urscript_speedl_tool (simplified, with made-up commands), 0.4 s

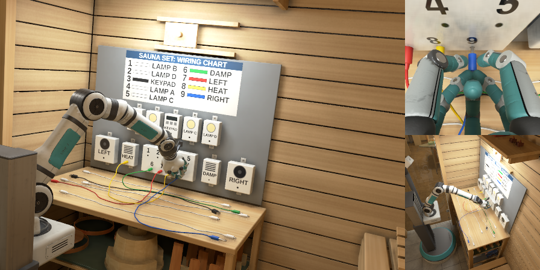R -58 518 1813, 25 75 62, 32 54 -78, 19, tips 0 -24 147, 24 -8 147, 3 6 145, 13 -17 93, -7 -1 145. Base. Camera 609, 2 17 98, 99 -11 0

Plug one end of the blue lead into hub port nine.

speedl(in_tool([0.014, -0.018, 0.015, 0.00, 0.00, 0.00]), a=5)
rq_move(226)
set_thumb([0.000, 0.000, 0.000])
set_index([0.000, 0.000, 0.000])
set_middle([0.000, 0.000, 0.000])
set_ring([0.000, 0.000, 0.000])
set_little([0.000, 0.000, 0.000])
set_base([-0.001, 0.000, -0.001])
